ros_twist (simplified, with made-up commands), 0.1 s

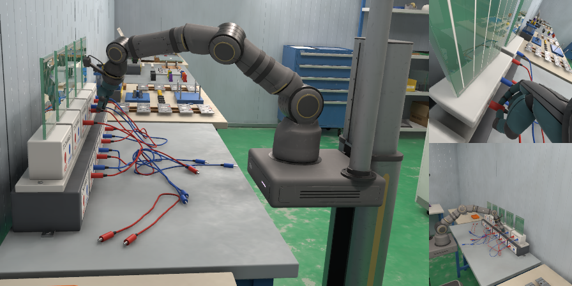R 627 -192 129, 35 23 -91, -5 -96 -26, 1, tips 10 30 90, 15 49 92, 5 38 53. Base. Camera 502 1275 439, -16 -95 -26, -99 15 5

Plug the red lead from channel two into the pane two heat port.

twist: {linear: {x: 0.009, y: -0.004, z: 0.002}, angular: {x: -0.51, y: 0.00, z: -0.03}}
gripper: {position: 0.000}
thumb: {thumb_x: 0.000, thumb_y: 0.000, thumb_z: 0.000}
index: {index_x: 0.000, index_y: 0.000, index_z: 0.000}
middle: {middle_x: 0.000, middle_y: 0.000, middle_z: 0.000}
cmd_vel: {linear: {x: 0.000, y: 0.000}, angular: {z: 0.00}}
